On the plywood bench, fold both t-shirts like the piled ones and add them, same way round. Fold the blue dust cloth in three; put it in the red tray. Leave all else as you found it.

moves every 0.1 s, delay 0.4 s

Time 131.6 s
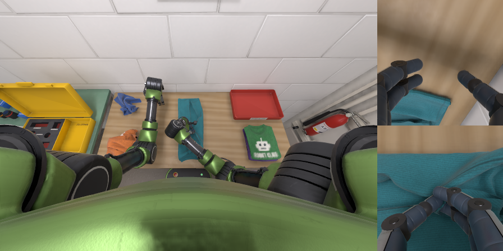C566 R512701327548588499501498400000t500495645i512500646m488504648e550655254 L459686381500600500476500597045t500532645i512469646m488470647e454650280 E500566

R500500500
L501499499
hold
hold
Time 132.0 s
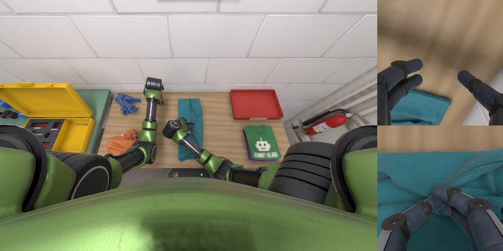C566 R512701327549587499501498400000t500495645i512500646m488504648e550655254 L459686381500600500476500597045t500532645i512469646m488470647e454650280 E500566

hold
R503499496501501500500
R507499493501501502500
R511500489502502503500
R514500487502502504500
R514501487502502504500
R511500489 L501499499
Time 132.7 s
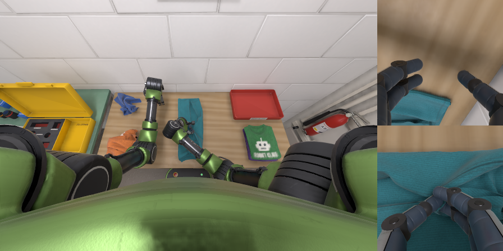C566 R512701326549587499501498400000t500495645i512500646m488504648e551655253 L459686381500600500476500597045t500532645i512469646m488470647e454650280 E500566

R506500493501501502500
hold
hold
hold
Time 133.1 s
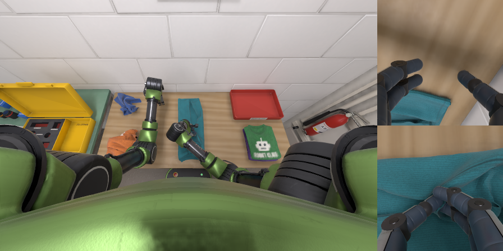C566 R516701323545589500499500400000t500495645i512500646m488504648e555655250 L459686381500600500476500597045t500532645i512469646m488470647e454650280 E500566

hold
R501499499t500513494i500492496m500487494
Rt500501498i500504499m500499497
Rt500488500i500516501m500512499
Rt500484500i500517500m500516499
Rt500483501i500516501m500517500
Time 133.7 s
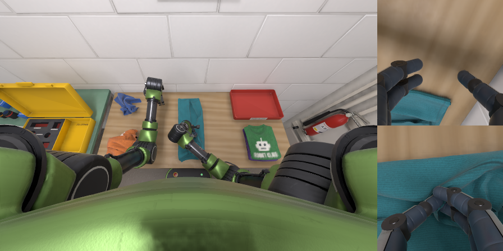C566 R517702322544590500498501400000t500495645i512500646m488504648e557656248 L459686381500600500476500597045t500532645i512469646m488470647e454650280 E500566

Rt500491500m500509500
Rt500497500
hold
hold
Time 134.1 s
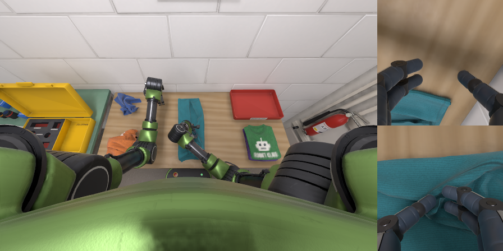C566 R517701322545590500498501400014t500483645i512514646m488515647e557656248 L459686381500600500476500597045t500532645i512469646m488470647e454650280 E500566

hold
R498490499500500504500
R497481500500501508500
R500471503500502513500
R506467508500503516500
R518468517501504517500
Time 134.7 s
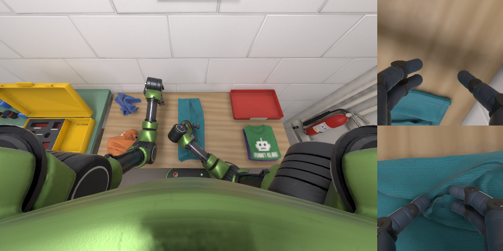C566 R517701322545590500498501400026t500478645i512520647m488521647e557656248 L459686381500600500476500597045t500532645i512469646m488470647e454650280 E500566

R528473525501504516500
R535479531501504513500
R538484535501504510500
R539488536501504508500
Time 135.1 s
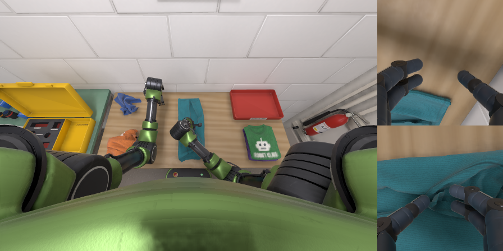C566 R517693324531595499496500400026t500478645i512520647m488521647e559656246 L459686381500600500476500597045t500532645i512469646m488470647e454650280 E500566

R539490537501504507500
R538492538502504507500
R538494539502505506500
R536496541501505506500
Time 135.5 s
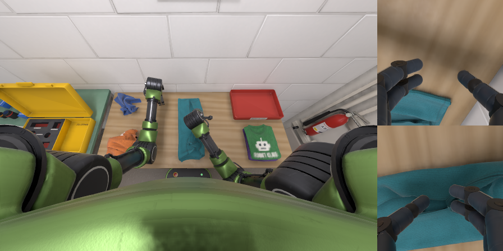C566 R526686332517598499492500400026t500478645i512520647m488521647e560656246 L459686381500600500476500597045t500532645i512469646m488470647e454650280 E500566

R534498543501505505500
R532500544501505505500
R530502544501505504500
R529503545501505504500
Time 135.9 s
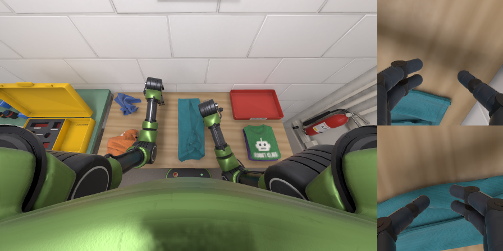C566 R539684345509600499487500401026t500478645i512520647m488521647e559655250 L459686381500600500476500597045t500532645i512469646m488470647e454650280 E500566

R527504544501504503500
R522504538501503502500
R516504529501503501500
R509503517
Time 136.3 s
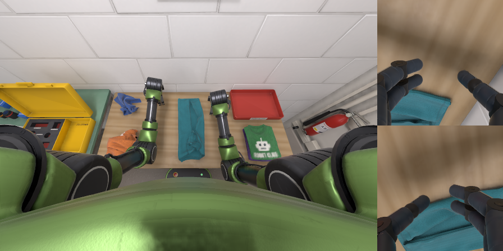C566 R550684359503600499481500402026t500478645i512520647m488521647e558654261 L459686381500600500476500597045t500532645i512469646m488470647e454650280 E500566

R504501507
hold
R500499499500500500500
R500499499
